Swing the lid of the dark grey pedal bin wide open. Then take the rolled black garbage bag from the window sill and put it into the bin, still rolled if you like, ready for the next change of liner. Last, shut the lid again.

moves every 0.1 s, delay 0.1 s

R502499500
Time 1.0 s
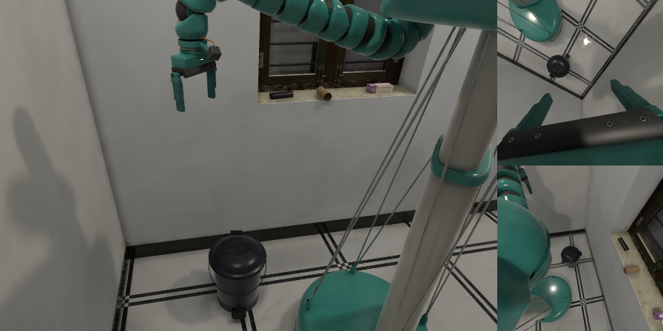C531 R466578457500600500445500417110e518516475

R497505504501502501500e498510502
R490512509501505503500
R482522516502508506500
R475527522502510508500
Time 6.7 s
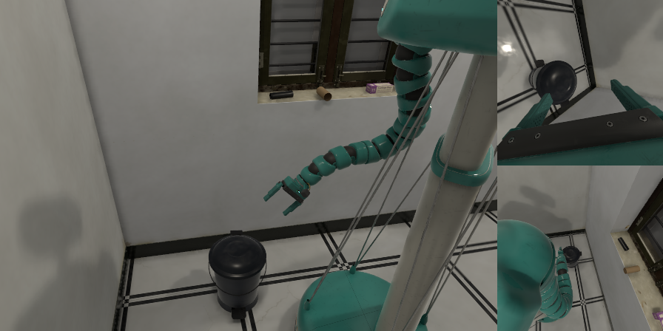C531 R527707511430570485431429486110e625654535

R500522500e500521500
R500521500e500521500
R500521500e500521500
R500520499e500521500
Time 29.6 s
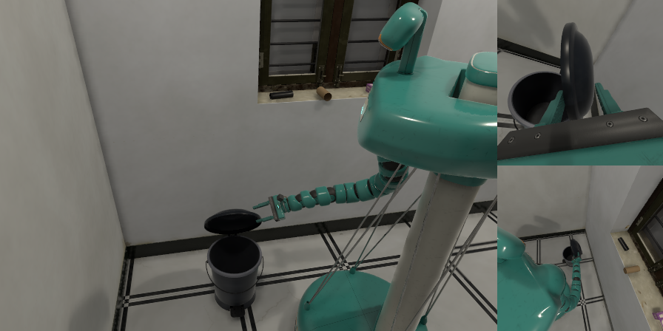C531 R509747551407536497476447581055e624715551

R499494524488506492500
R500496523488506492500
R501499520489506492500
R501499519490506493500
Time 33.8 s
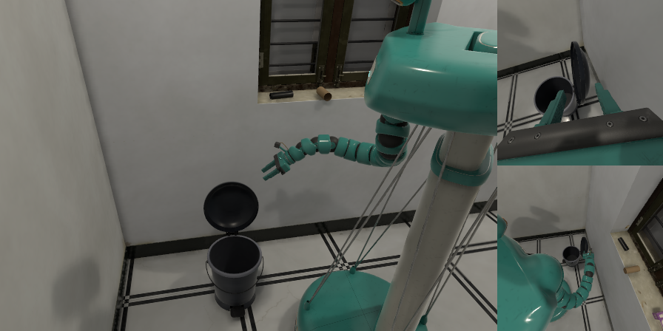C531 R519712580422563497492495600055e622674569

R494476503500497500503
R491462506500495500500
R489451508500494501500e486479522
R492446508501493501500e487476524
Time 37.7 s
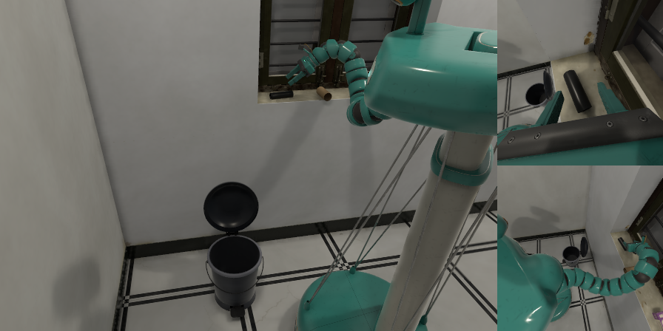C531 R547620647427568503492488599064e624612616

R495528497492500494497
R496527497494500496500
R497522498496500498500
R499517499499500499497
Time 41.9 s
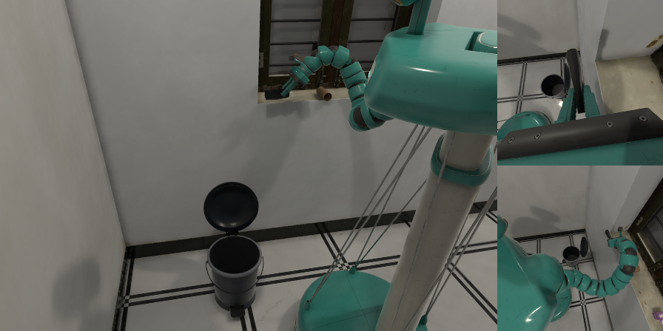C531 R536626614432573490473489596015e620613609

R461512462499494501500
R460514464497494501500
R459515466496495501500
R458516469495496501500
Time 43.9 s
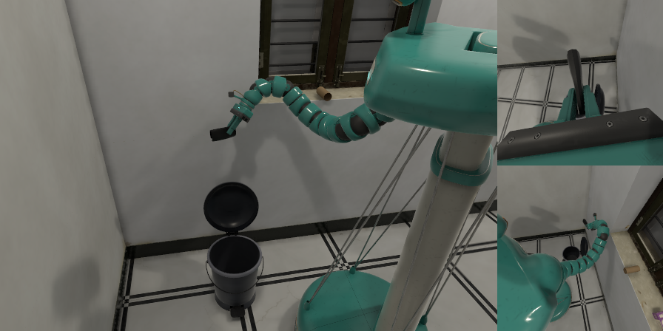C531 R476658575445573460455514588015e561633588

R472547485501496489500
R479550486504495488500
R486553485506493487500
R494552484509492487500
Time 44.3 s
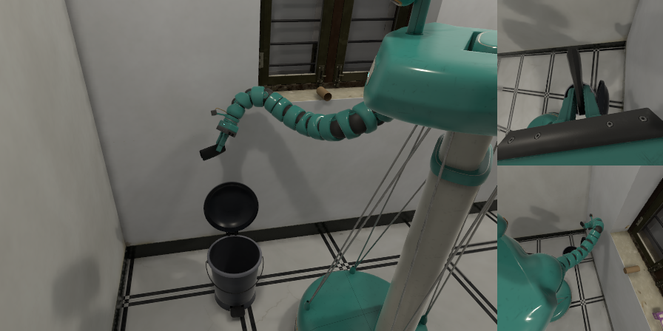C531 R465678570460582458452521585015e543633577

R500551484512491487500
R504547486513489489500
R506544485514488490500
R509543486514487492500
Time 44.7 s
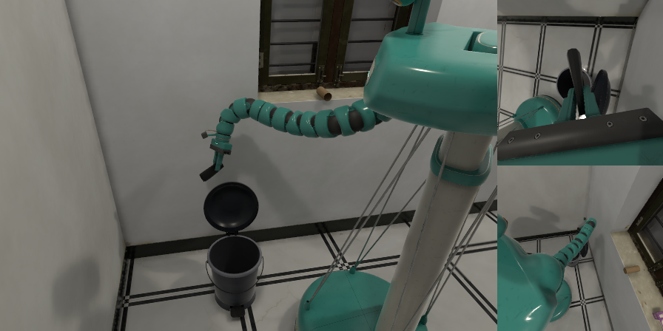C531 R465698564481592466443517580015e529632564

R509539487514486494500
R509538487513485496500
R508536486512485498500
R508536486511484499500
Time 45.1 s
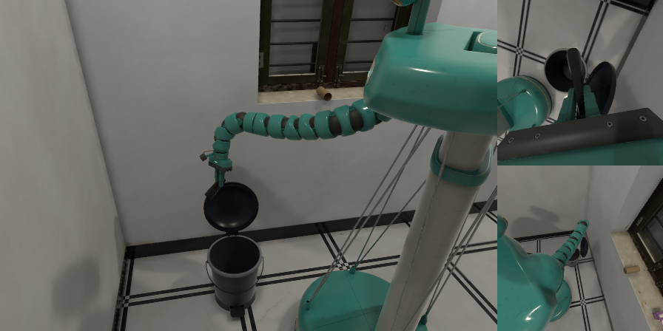C531 R468715558494598482428508569015e523636553

R509538486511483499500
R508539486510483501500
R509540484508483502500
R509541483507483503500
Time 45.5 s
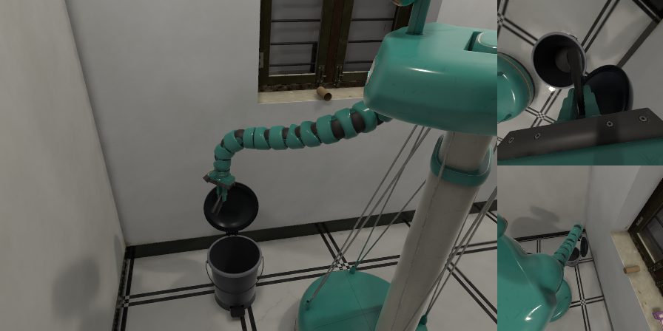C531 R472732552497600495414500550015e523645543

R510542481507482504500
R511546478506482506500
R513547477504483508500
R513545476503485510500
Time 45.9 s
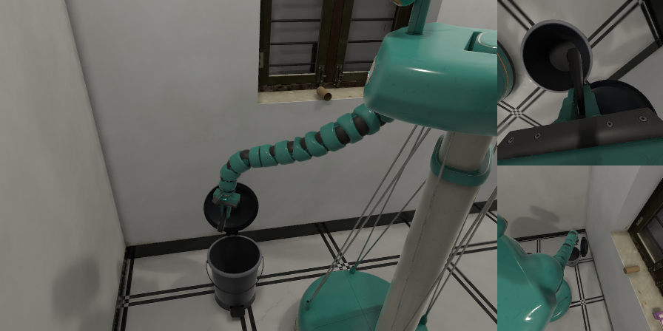C531 R475750544490600502404490526015e529658534

R513541476502488510500
R510531481502491509500
R507521487501494507500
R506511493
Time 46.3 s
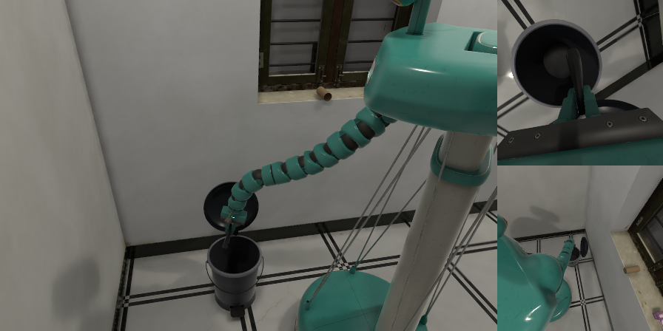C531 R480765536478598503403478510015e541673529

hold
R499499499
hold
hold
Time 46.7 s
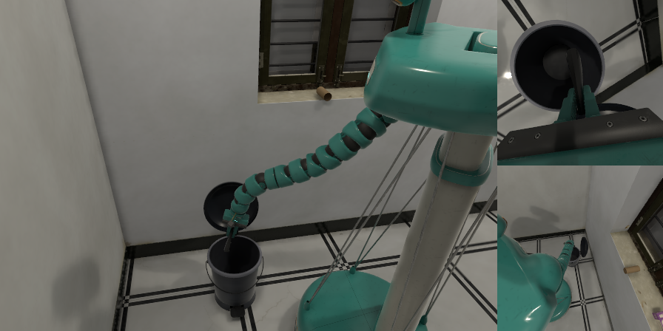C531 R481767535476597503403476508015e544676528

hold
hold
R500499501
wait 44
R500501500
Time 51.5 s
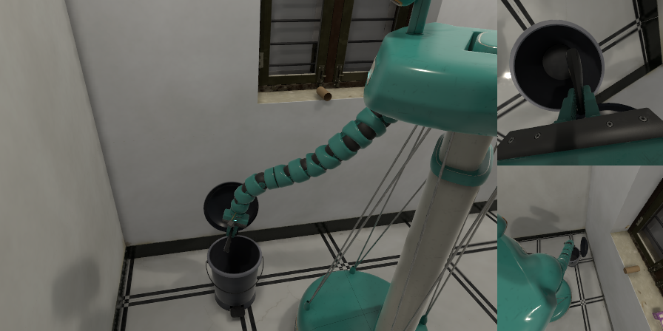C531 R481767535476597503403476509015e544676528

R500504500e499504500
R500509499e500510500
R501513499e501516500
R501517500e500518500
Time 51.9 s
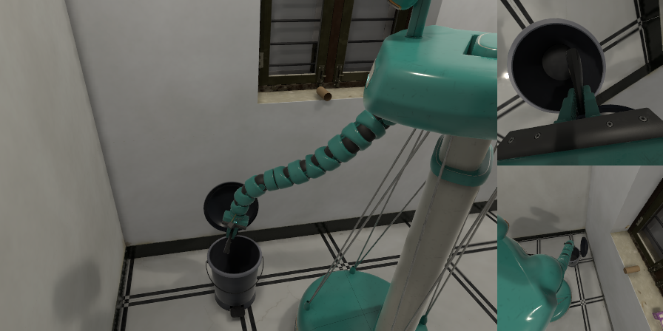C531 R481770535476597503403476509015e543678528

R501521500e499520500
R500525499e496520500
R500526500e495519501
R500523499e497520500
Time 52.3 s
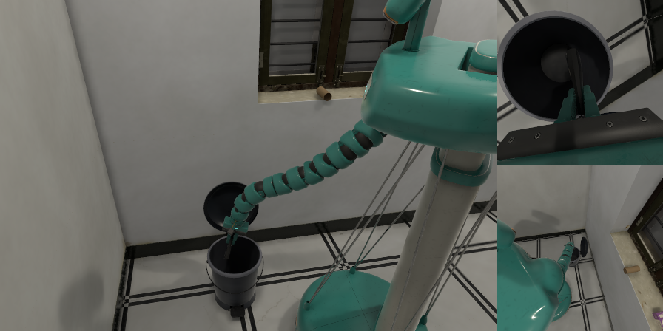C531 R481780535476597502403476509015e543686528

R500522501e499520500
R501522500e500522500
R501521500e500522500
R500520499e501522500
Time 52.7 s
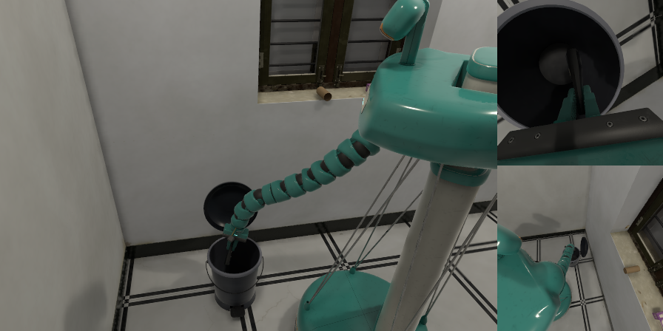C531 R481789535476597502403476509015e542694528

R500520500e500522500
R500522500e499521500
R500523500e498521500
R500521499e501523500
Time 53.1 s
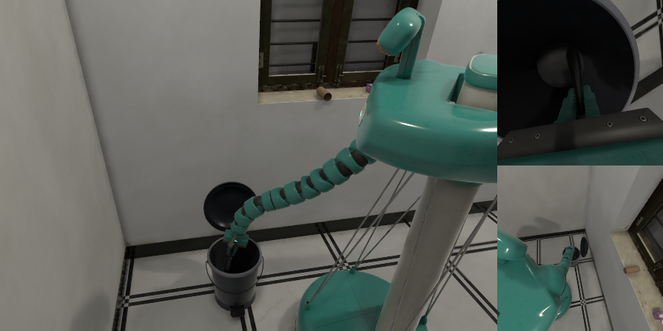C531 R481799535476597503403476509015e542704528

R501521499e501523500
R501521500e500522500
R500521500e499521500
R500522500e499521500
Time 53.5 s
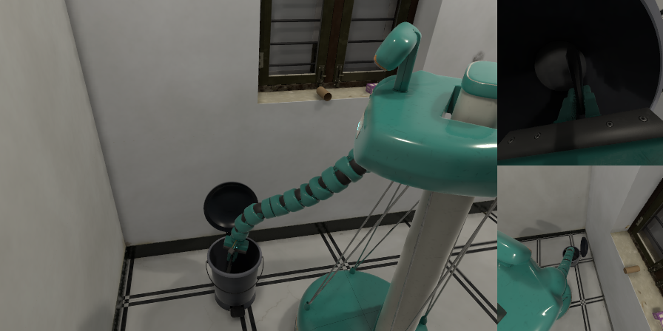C531 R481808535476597503403476509015e542713528

R500521499e500522500
R500520499e501522500
R500520499e500522500
R500522500e498521500
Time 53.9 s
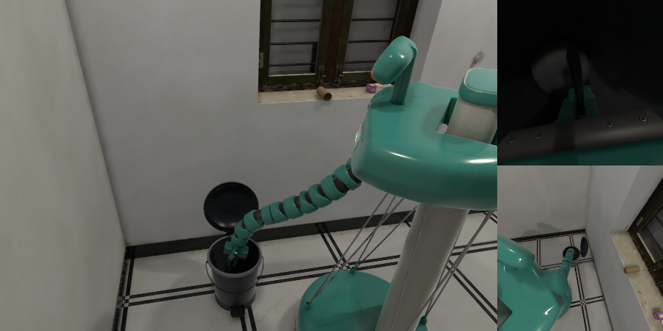C531 R481817535476597502403476509015e542722528

R500521501e500522501
R500521501e501522501
R501521500e500522500
R500521500e499521500
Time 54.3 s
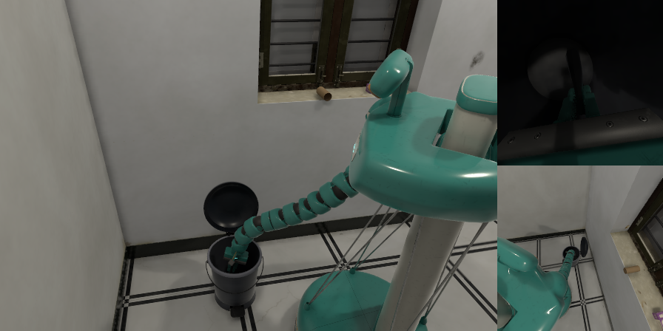C531 R481826535476597502403476509015e542732528

R500521500e499521500
R500520500e501522500
R500517500e504524500
R500513499e506523500
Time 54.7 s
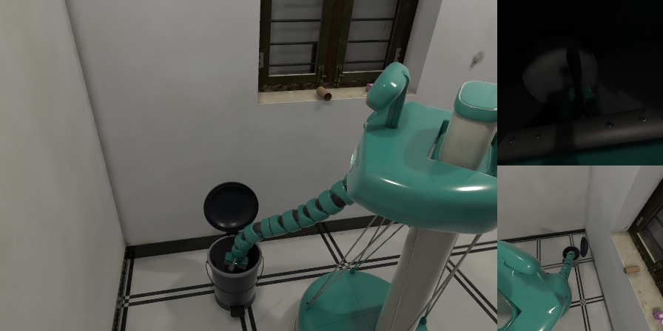C531 R481835535476597503403476509015e542741528

R500508499e503514500
hold
hold
hold
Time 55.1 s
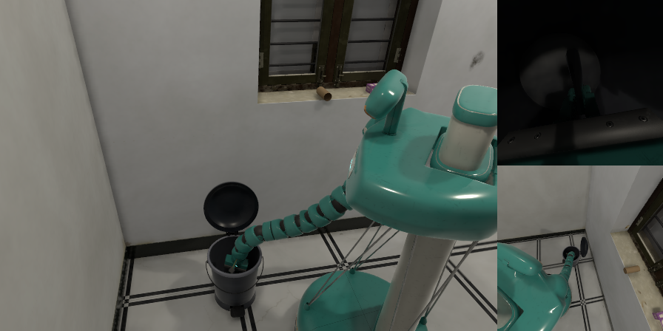C531 R481838535476597503403476509015e544747528

hold
R500500500500500500540
R500500500500500500540
R500500500500500500540
R501500500500500500540
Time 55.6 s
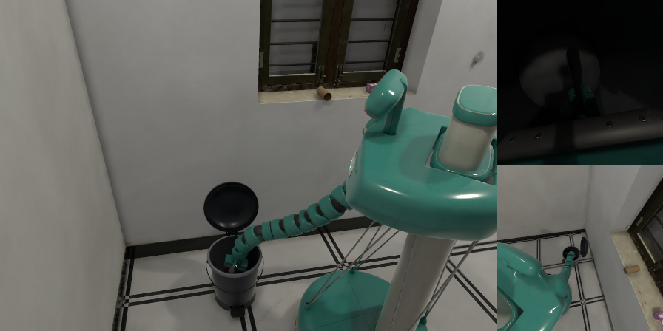C531 R481838535476597502403476509018e544747528

R501500500500500500529
hold
hold
hold
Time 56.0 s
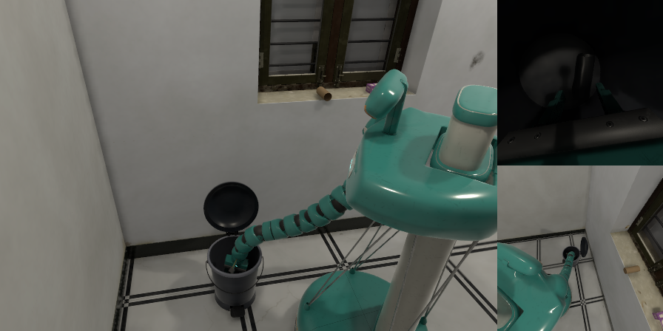C531 R481838535476597502403476509058e544747528

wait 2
R500499499
R500496500e499496500
R500490500e499491500
R499484500e499484500
R499479499e500481499
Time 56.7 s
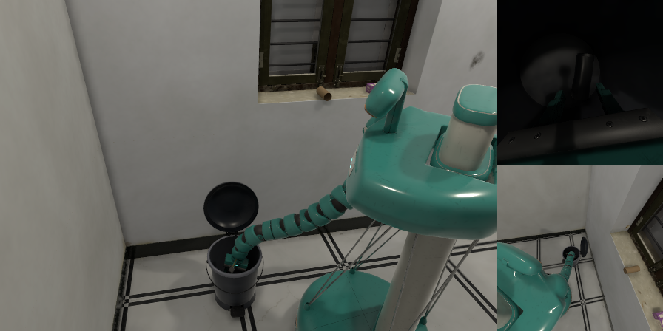C531 R481836535476597502403476509058e544746528

R499475499e503481500
R500475500e503481500
R500478501e500480501
R501481499e499479500
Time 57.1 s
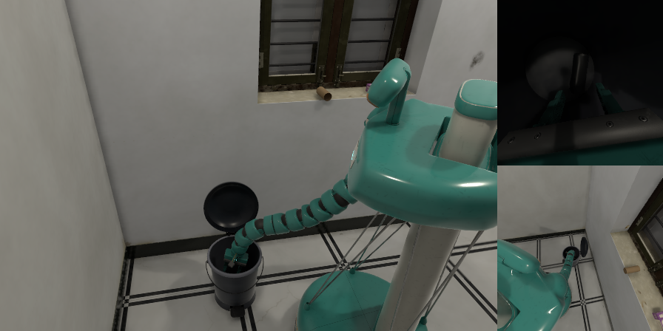C531 R480827535476597502403476509058e545738528

R501480501e499478500
R500480499e499479500
R500478500e500479500
R500477500e499478500
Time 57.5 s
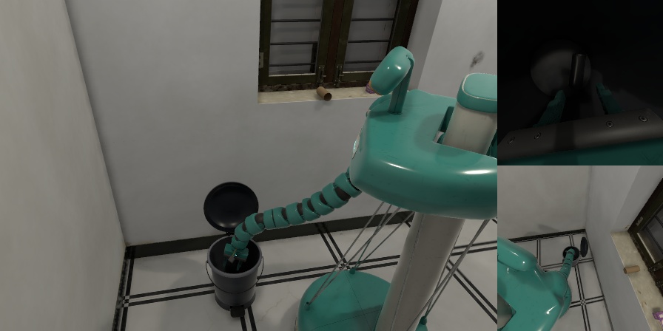C531 R481819535476597502403476508058e545730528

R500479500e499478500
R500481500e498479500
R500480501e499479501
R500478499e500479500
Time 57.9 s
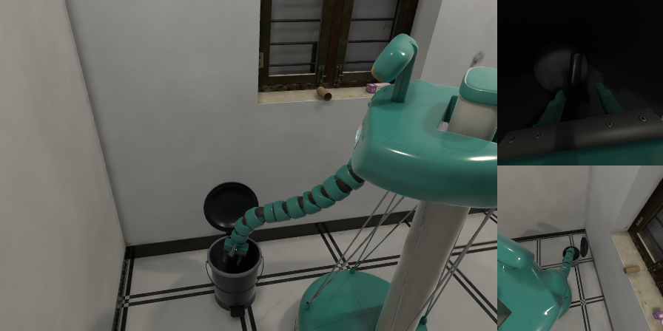C531 R481810535476597502403476509058e545721528

R500478499e499478500
R500478500e499477500
R500477500e500478500
R500478500e500479500
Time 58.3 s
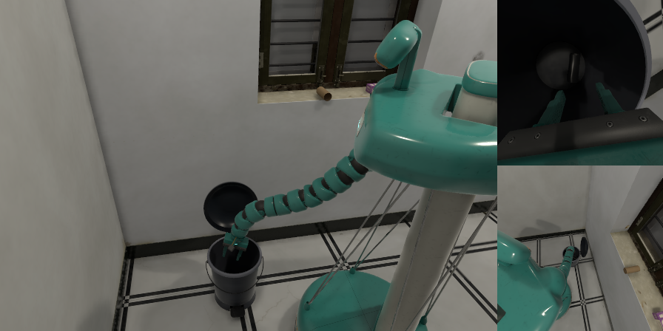C531 R481801535476597502403476509058e545712528

R500480500e499479500
R501481499e498479500
R500484499e495477499
R500489499e495481499
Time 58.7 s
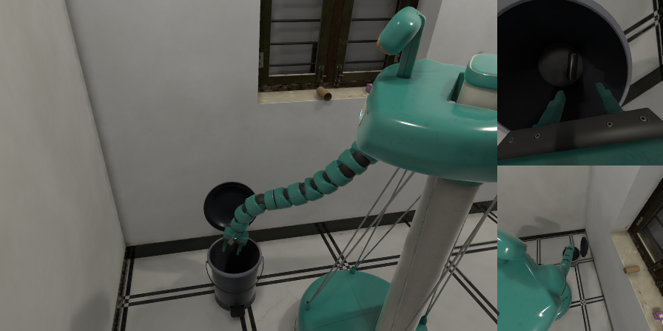C531 R481792535476597502403476509058e545704528

hold
hold
hold
hold
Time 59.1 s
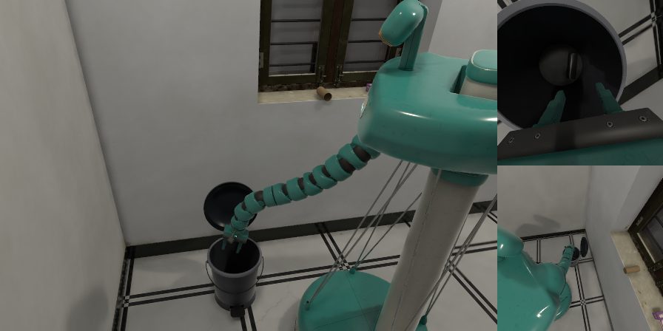C531 R481790535476597502403476509058e544699528

hold
R497497502500503502500
R494495505499507505500
R492491507499512508500
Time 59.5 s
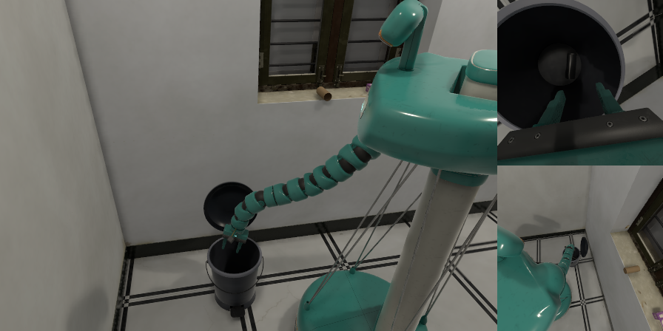C531 R480789535475597503404474511058e544699528

R490489509498515510500
R489487510498515511500
R489486511498515512500
R489482511497514514500
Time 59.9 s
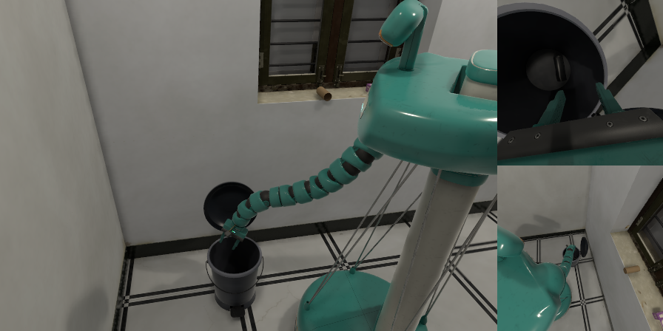C531 R476785540462592507413462531058e550703529

R492482512497512516500
R494478513498510517500
R495475513498509518500
R498472513498507519500
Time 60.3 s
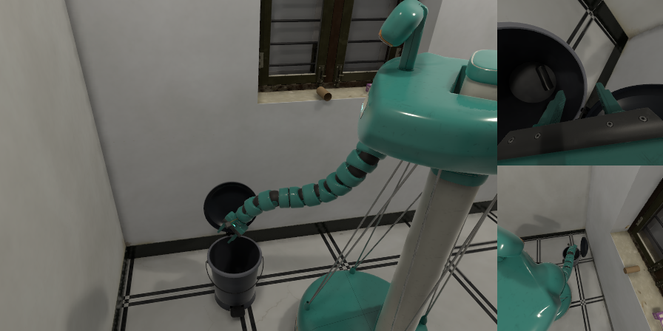C531 R472776545444582511430446547058e560707531

R501468513499505520500
R506465513499503520500
R508460512499502521500
R513458512499501521500
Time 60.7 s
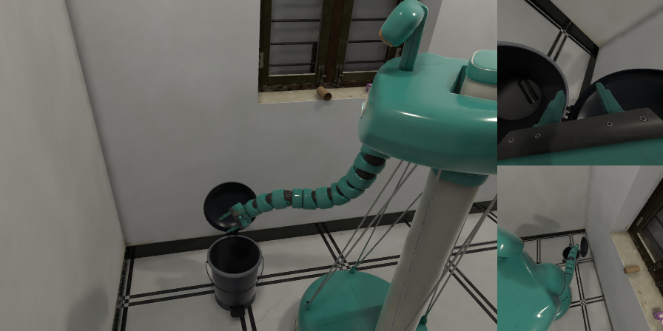C531 R473763550425565513450431553058e574712534

R516455512498501521500
R520453513496502520500
R523452515494503519497
R525450517491503518497
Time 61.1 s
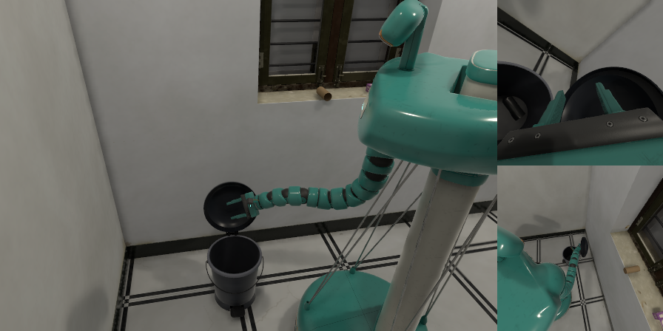C531 R481744556410542513472423557058e591715537

R528454518488503516500e539493524
R529459520486503512500
R528466521484504509500
R527476523482505504500
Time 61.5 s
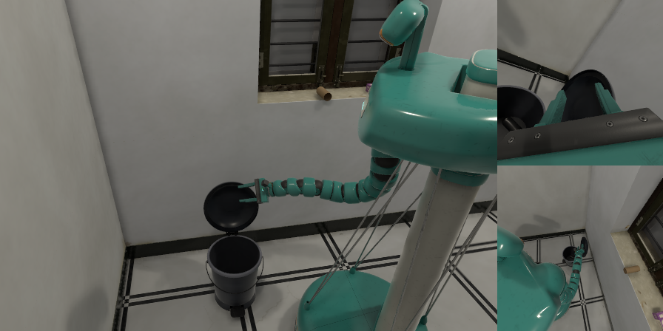C531 R492726563404526512490431572055e607713546

R525487524481505499500
R522497523482504495500e516488519
R521508520483504492500e512490516
R520513517484504490500e508492512
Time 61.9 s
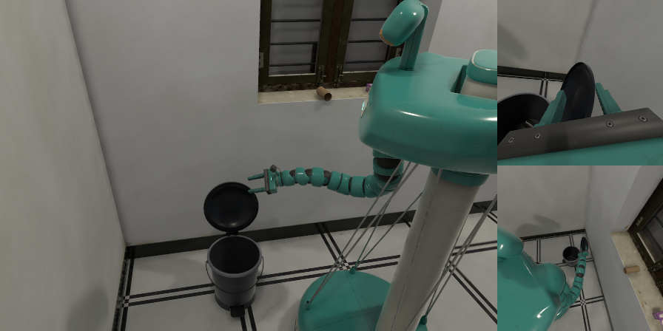C531 R502722573406532511494453588055e616708553

R520517513485504488500e505494508
R520519509485503487500e502496507
R519520507486503487500e500497507
R518520504486502487500
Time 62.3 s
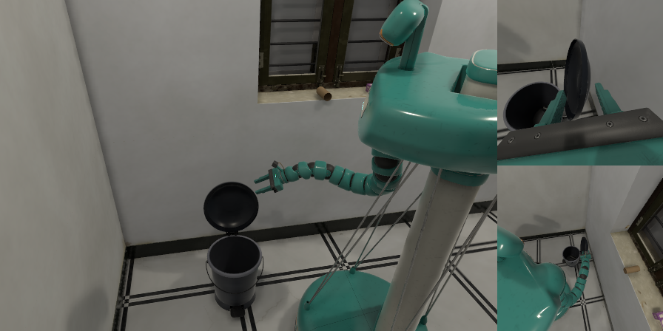C531 R510730578413549506493475596055e619706557

R518520502487501488500
R515516500490501490500
R510510498493500493500
R505504499496500496500
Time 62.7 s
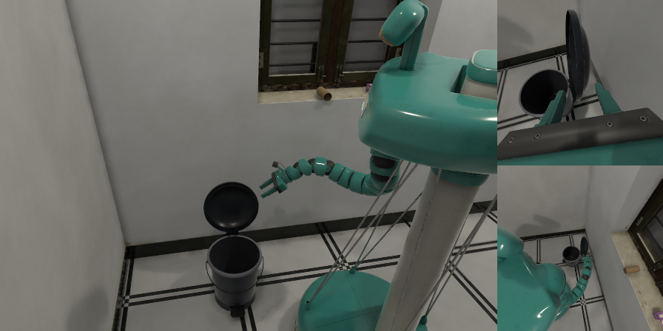C531 R517737579422563499492492599055e618705559

hold
hold
hold
R493505500
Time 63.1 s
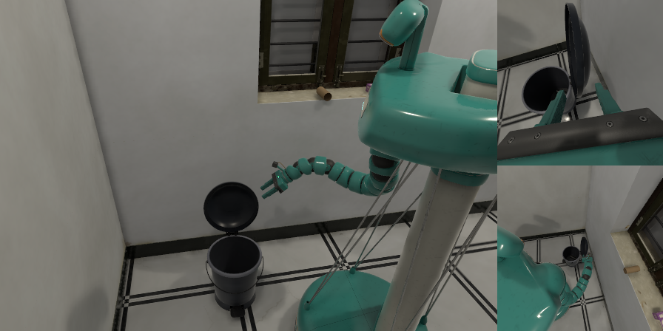C531 R518738579423564497492495600055e618705560

R487510500
R483514500
R482515501
R483513500
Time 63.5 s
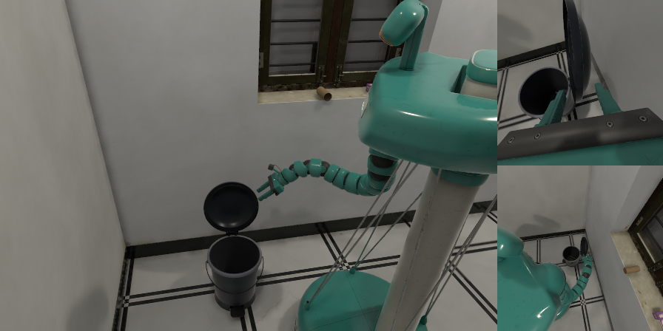C531 R512743580424564497491495600055e613707560

R488510498501500501500
R495505489503499502500e501503495
R500500480505497503500e509503491
R502498476507495505500e513504489
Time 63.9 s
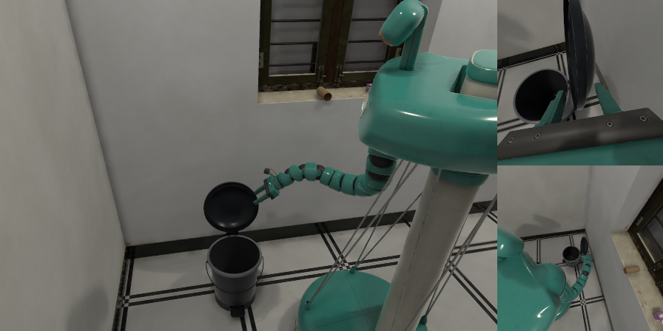C531 R508746577422563497490492599055e609708559

R501498478508494506500
R501499478509493506500
R501500479510493507500
R501500478510493507500
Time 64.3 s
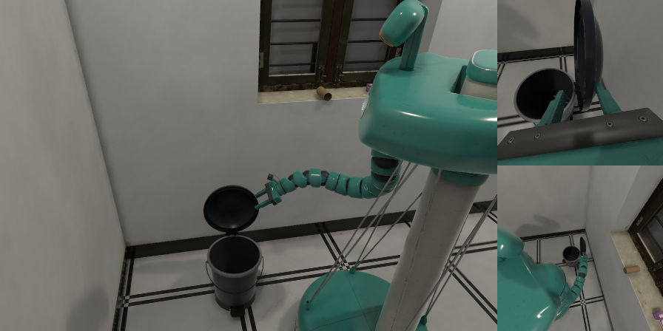C531 R509746568417556498483479596055e615710554

R500500477511492508500
R500501476513492508500
R500503475514493508500
R500504474514493508500
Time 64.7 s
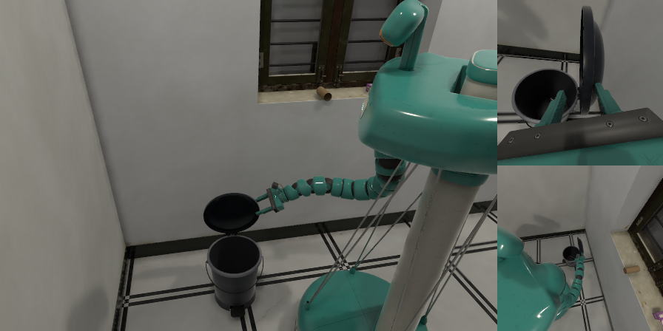C531 R509746558412547498477461589055e620712551

R500504474514493508500
R501506474514493508500
R502509473514493509500
R503511473515494509500
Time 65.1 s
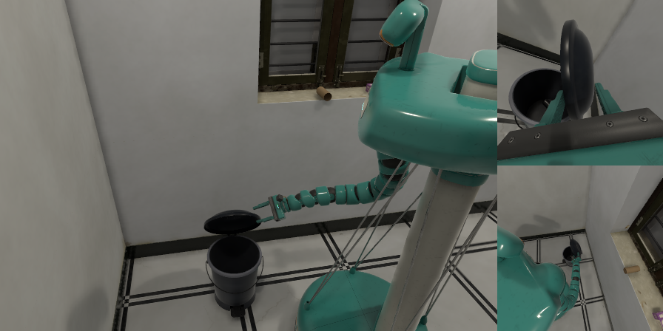C531 R509749548407537497474441576055e623715547

R503513474515495508500
R502515475515496508500
R502516476516495508500
R502519478516496507500
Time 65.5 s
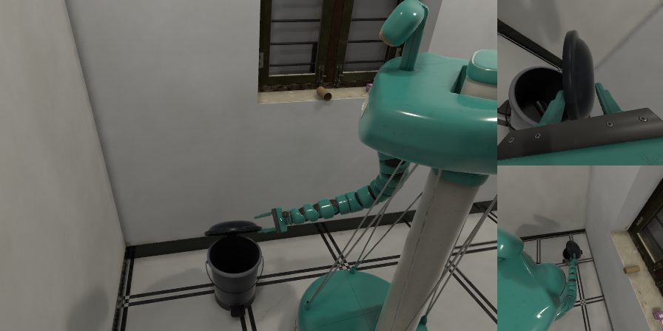C531 R511755537403526497477423560055e625719543

R502520479516496507500
R502521480516497507500
R503522481516497507500
R505524483516498505500
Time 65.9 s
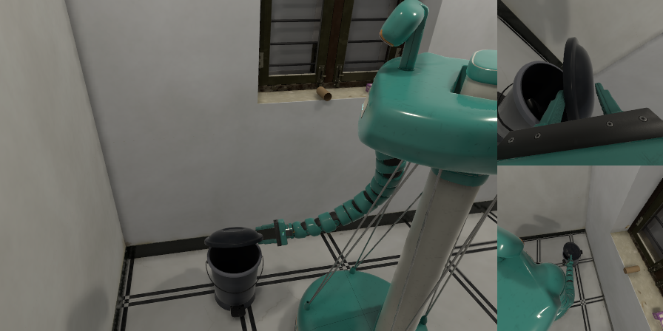C531 R511763529401516497484409539055e623725538

R505524485515498504500
R506522487514498503500
R508522490513498501500
R509521493511499498500
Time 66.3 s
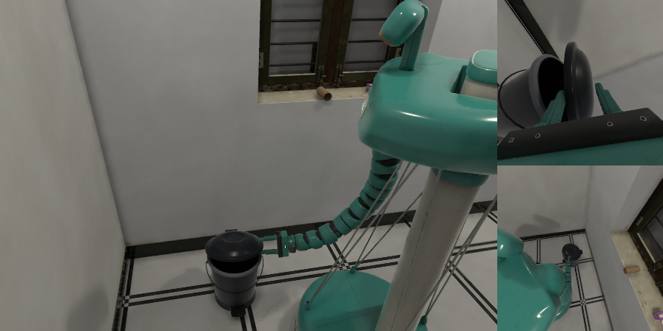C531 R514773523401511496488402518055e620729531

R508516494508499497500
R505514496506499495500
R502511498506499494500
R499510499505499494500
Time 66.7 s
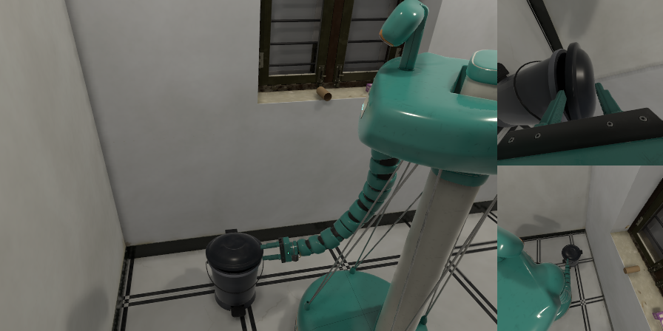C531 R517780521401516496483402506055e619730529

R499512499504499494500
R499515499504500495500
R500516499504500496500
R504514499
